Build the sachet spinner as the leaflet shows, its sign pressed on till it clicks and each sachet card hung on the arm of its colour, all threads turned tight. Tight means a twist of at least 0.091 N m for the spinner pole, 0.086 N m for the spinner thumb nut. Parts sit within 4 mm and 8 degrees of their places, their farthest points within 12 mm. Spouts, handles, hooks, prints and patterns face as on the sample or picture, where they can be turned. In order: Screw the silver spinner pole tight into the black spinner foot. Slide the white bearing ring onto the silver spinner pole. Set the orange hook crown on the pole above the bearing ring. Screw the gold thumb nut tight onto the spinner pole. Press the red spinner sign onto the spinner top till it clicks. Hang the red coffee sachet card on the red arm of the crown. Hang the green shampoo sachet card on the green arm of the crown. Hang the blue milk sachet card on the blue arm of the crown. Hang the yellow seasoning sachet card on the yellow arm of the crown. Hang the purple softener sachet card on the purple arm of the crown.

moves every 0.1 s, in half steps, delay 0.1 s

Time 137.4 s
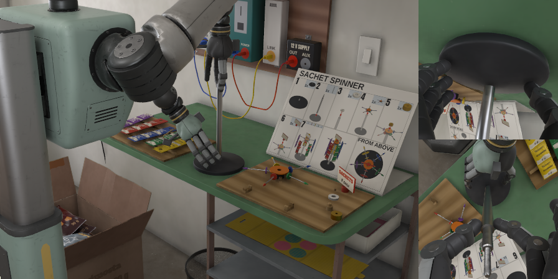C522 R508608623500600500504500600013t500483645i523584642m500514646r477588640e519518551 L503662624561579493498510599095t500557645i523445646m500445647r477445647e399576665

R503500498500608500500e505510504 Lt500499501
R502500496500590500500e499500503
R501500497500564500500
R501500497500534500500i500499501m500493497r500504497
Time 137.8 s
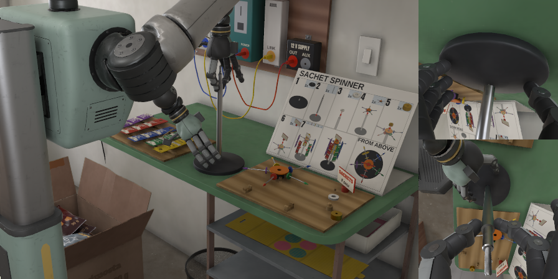C522 R508608623500600500566500576013t500483644i523584642m500514646r477587641e520519551 L503662624561579493498510599095t500557646i523445646m500445647r477445647e399576665

R502500499500512500500i500498501m500492497
R502500499
Rt500506498m500491497r500503498 Lt500499500
R501500497501498502500t500505499i500499500m500493498
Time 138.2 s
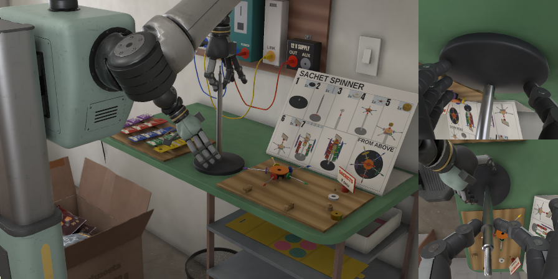C522 R508608623500600500570500572013t500483644i523582643m500514646r477587642e520520551 L503662624561579493498510600095t500557646i523445646m500445647r477445647e399576665

R501500497501494502500t500502499i500501500m500498499r500501499 Lt500500499
R502500499500488500500t500499500m500501500r500501500
R502500499499472498500
R501500497500452500500t500499500m500501500e488486500 Lt500500501
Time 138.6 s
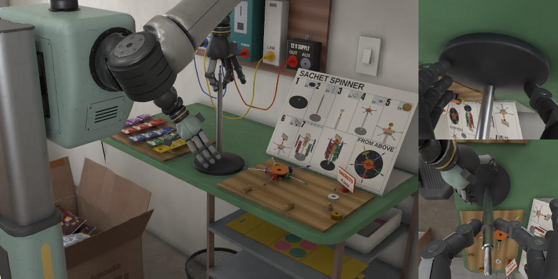C522 R508608623500600500561500579015t500482645i523583643m500515646r477586642e520519551 L503662624561579493498510599095t500557644i523445646m500445647r477445647e399576665

R501500497500424500500t500499500m500501500r500501500
R501500497500398500500t500497500i500501499m500503500
R502500499500388500500e478476499
R502500499500386500500t500498500i500505497r500504497 Lt500499501
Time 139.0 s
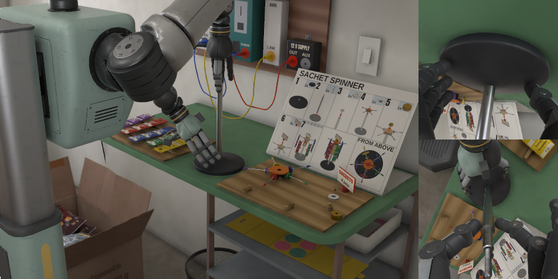C522 R508608623500600500496500600019t500480645i523583643m500518646r477586642e516514550 L503662624561579493498510599095t500558645i523445646m500445647r477445647e399576665

R499498498500386500500i500512492m500502500r500510493
R501498497500386500500t500499500i500513491r500509494e473474498
R501500497500388500500i500512491r500512491
R501500497499388498500i500509493 Lt500499501
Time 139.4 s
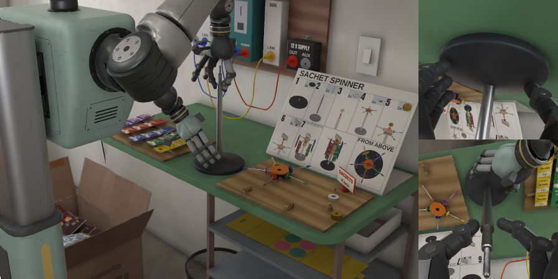C522 R508608623500600500421500561022t500479645i523596634m500519646r477595636e511509549 L503662624561579493498510599095t500557645i523445646m500445647r477445647e399576665

R501500497499386498500i500506495r500507494
R502498496500386500500e469476500
R502500496500386500500i500502498r500503497e477484500
R502500496500386500500r500504497e492496502
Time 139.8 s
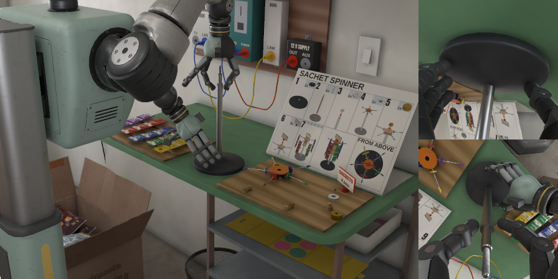C522 R508608623500600500402500480023t500479645i523602630m500519646r477600632e505504549 L503662624561579493498510599095t500557645i523445646m500445647r477445647e399576665

R502500499500386500500e497500502
R502500499500386500500e497500502
R501500497499386498500r500501499e499502503
R503500498499388498500e501502502
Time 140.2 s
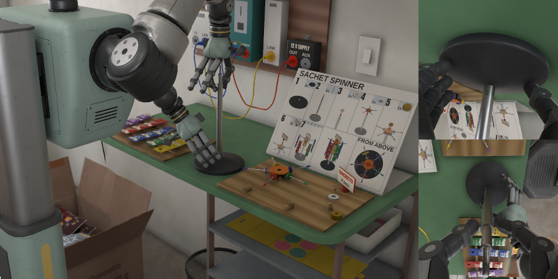C522 R508608623500600500451500413023t500479645i523602629m500519646r477603629e504504549 L503662624561579493498510599095t500557645i523445646m500445647r477445647e399576665

R503500498500386500500e501502502
R503500498500384500500e501502502
R503498498500384500500e499502503
R502498499499388498500e498502504
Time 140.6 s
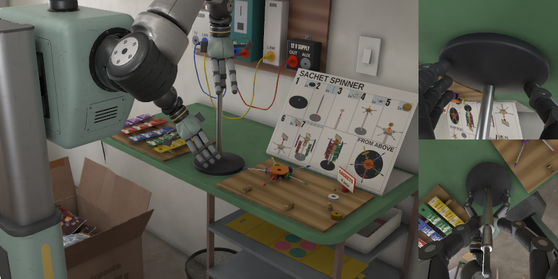C522 R508608623500600500536500407023t500479645i523602629m500519646r477603629e505503549 L503662624561579493498510599095t500557645i523445646m500445647r477445647e399576665

R502500499499388498500e499502503
R502500499500386500500e502504503
R502500499500386500500e502504503
R502500499500386500500e499502503
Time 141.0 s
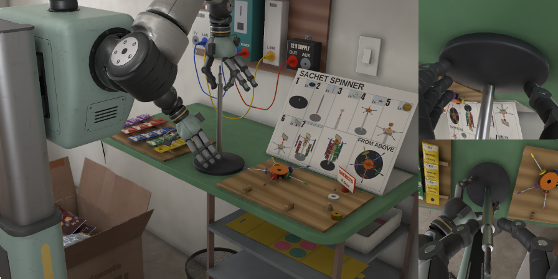C522 R508608623500600500594500466023t500479645i523602629m500519646r477603629e505504549 L503662624561579493498510599095t500557645i523445646m500445647r477445647e399576665

R502500499500386500500e498502504
R502500499499390498500
R502498499499410498500
R501498497500436500500
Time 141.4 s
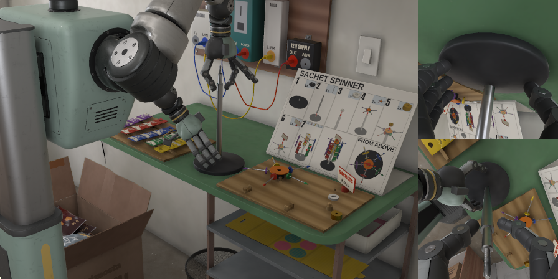C522 R509608623500600500590500543023t500479645i523602629m500519646r477603629e501502549 L503662624561579493498510599095t500557645i523445646m500445647r477445647e399576665

R501500497500464500500
hold
hold
R501500497501506502500t500501500m500499500
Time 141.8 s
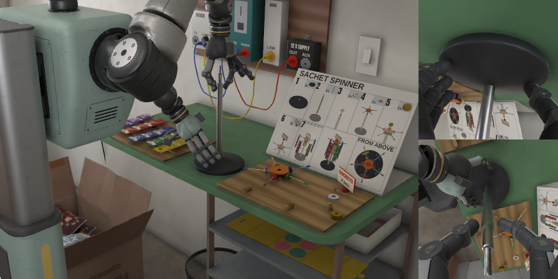C522 R508608623500600500582500557023t500479645i523602629m500519646r477603629e500501549 L503662624561579493498510599095t500557645i523445646m500445647r477445647e399576665

R501500497501510502500t500505500m500496500
R502500499500512500500
R502500499500518500500t500501500m500499500
R501500497500538500500t500504499i500498502m500494498r500498502
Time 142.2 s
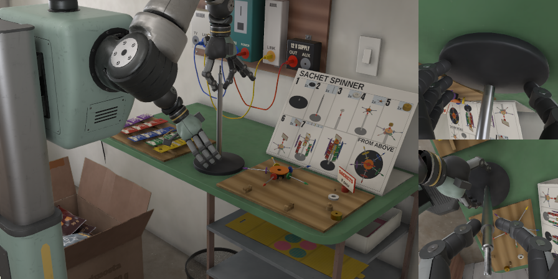C522 R508608623500600500588500548016t500482645i523602629m500516646r477603629e501502549 L503662624561579493498510599095t500557645i523445646m500445647r477445647e399576665

R502500496500560500500t500509497i500496503m500487495r500494505
R501500497501582502500t500515494i500494505m500479491r500494505e540528501 Lt500500501
R501500497501602502500i500494505r500494505
R502500496501608502500t500512495i500494505m500482492r500494505
